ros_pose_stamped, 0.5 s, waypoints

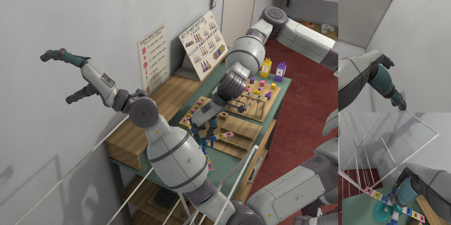R 587 311 292, -2 0 -100, 70 71 -2, 7, tips 22 38 153, 24 74 156, 9 56 78. L 866 667 702, 91 37 -18, -20 0 -98, 119, tips 21 14 152, 30 -130 154, 6 -130 154. Camera 232 1080 1158, 42 -63 -65, -85 -53 -4
right_pose: {position: {x: 0.5867, y: 0.3107, z: 0.2918}, orientation: {x: -0.379, y: -0.925, z: 0.006, w: 0.008}}
right_gripper: {position: 0.0065}
right_thumb: {thumb_x: 0.0218, thumb_y: 0.0378, thumb_z: 0.1529}
right_index: {index_x: 0.0238, index_y: 0.0739, index_z: 0.1555}
right_middle: {middle_x: 0.0087, middle_y: 0.0556, middle_z: 0.0783}
left_pose: {position: {x: 0.8656, y: 0.6669, z: 0.7017}, orientation: {x: -0.623, y: 0.451, z: -0.337, w: 0.544}}
left_gripper: {position: 0.1190}
left_thumb: {thumb_x: 0.0214, thumb_y: 0.0135, thumb_z: 0.1519}
left_index: {index_x: 0.0299, index_y: -0.1296, index_z: 0.1536}
left_middle: {middle_x: 0.0058, middle_y: -0.1302, middle_z: 0.1545}

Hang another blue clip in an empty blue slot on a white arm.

right_pose: {position: {x: 0.5880, y: 0.3107, z: 0.2836}, orientation: {x: -0.382, y: -0.924, z: 0.010, w: 0.008}}
right_gripper: {position: 0.0000}
right_thumb: {thumb_x: 0.0224, thumb_y: 0.0483, thumb_z: 0.1502}
right_index: {index_x: 0.0249, index_y: 0.0635, index_z: 0.1524}
right_middle: {middle_x: 0.0087, middle_y: 0.0557, middle_z: 0.0782}
left_pose: {position: {x: 0.8658, y: 0.6673, z: 0.7018}, orientation: {x: -0.623, y: 0.451, z: -0.337, w: 0.544}}
left_index: {index_x: 0.0300, index_y: -0.1296, index_z: 0.1536}
left_middle: {middle_x: 0.0058, middle_y: -0.1301, middle_z: 0.1545}
